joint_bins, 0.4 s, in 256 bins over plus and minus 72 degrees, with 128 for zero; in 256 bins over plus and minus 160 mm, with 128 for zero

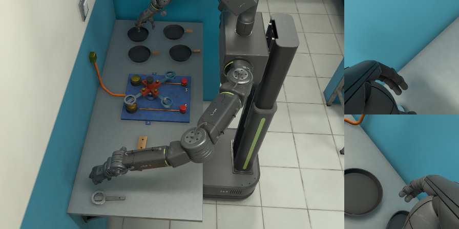R joints 108 82 -123 105 81 -38 12, 502 -393 118, 0 0 -100, 97 26 0, 68, tips 13 -1 105, 20 80 105, 5 80 105, -8 34 55, -18 33 50. L joints 87 65 -112 68 99 -30 0, 590 484 61, -1 -1 -100, -100 2 1, 34, tips 13 -16 104, 20 -62 105, 5 -63 105, -8 -34 55, -18 -33 50. Torso joints 718. Base. Camera 278 1040 1279, 3 -59 -81, -100 -6 0

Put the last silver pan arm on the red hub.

128 128 128 128 128 128 128 214 128 128 128 128 128 128 128 128 128 128 128 128 128 128 128 117 120 140 99 147 122 106 109 128 128 128 128 128 128 128 128 128 128 128 128 128 128 128 128 128 128 128
